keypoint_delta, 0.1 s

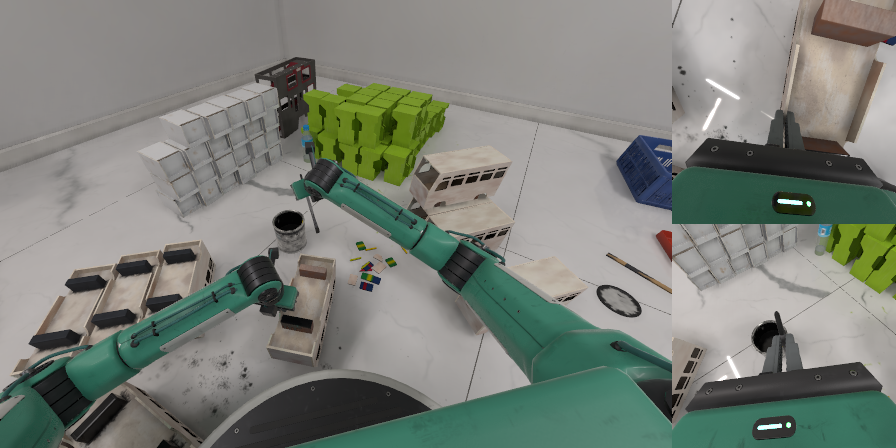R -92 494 645, -31 67 67, 87 -7 48, 7. L -146 659 341, 4 98 21, 98 0 -19, 4. Head -11 45. Camera 807, 0 71 71, 100 0 0

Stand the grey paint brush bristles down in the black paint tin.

R466496528491483509479485503 L500500500495500501504500499 E500500
